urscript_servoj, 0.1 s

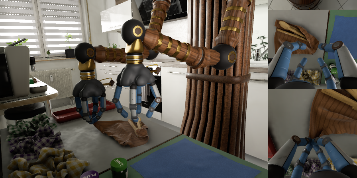R joints -23 26 13 72 -6 -97 -34, 720 -74 811, 0 0 -100, 71 70 0, 7, tips 0 -14 177, 7 -1 174, 0 13 175, -10 1 175. L joints -6 14 -8 97 2 -110 -31, 631 127 870, 1 0 -100, -70 71 -1, 64, tips 0 42 179, 42 0 179, 0 -42 179, -42 0 179. Torso joints 493. Base. Camera 1007 630 1100, -58 -79 -22, -80 60 -5
servoj([-0.4008, 0.4594, 0.2324, 1.2530, -0.0986, -1.6885, -0.6012]) # right
rq_move(246) # right
set_thumb([0.000, -0.014, 0.177]) # right
set_index([0.007, -0.001, 0.174]) # right
set_middle([0.000, 0.013, 0.175]) # right
set_ring([-0.010, 0.001, 0.175]) # right
servoj([-0.1025, 0.2478, -0.1412, 1.6998, 0.0292, -1.9283, -0.5401]) # left
rq_move(171) # left
set_thumb([0.000, 0.042, 0.179]) # left
set_index([0.042, 0.000, 0.179]) # left
set_middle([0.000, -0.042, 0.179]) # left
set_ring([-0.042, 0.000, 0.179]) # left
set_torso([0.493])
set_base([0.000, 0.000, 0.0000])

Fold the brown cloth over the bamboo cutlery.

servoj([-0.3965, 0.4690, 0.2309, 1.2212, -0.1001, -1.6639, -0.6008]) # right
rq_move(255) # right
set_thumb([0.000, -0.006, 0.173]) # right
set_index([-0.002, 0.000, 0.169]) # right
set_middle([0.000, 0.001, 0.169]) # right
set_ring([0.002, 0.000, 0.169]) # right
servoj([-0.0962, 0.2444, -0.1392, 1.7399, 0.0284, -1.9687, -0.5469]) # left
set_base([0.000, 0.000, -0.0005])
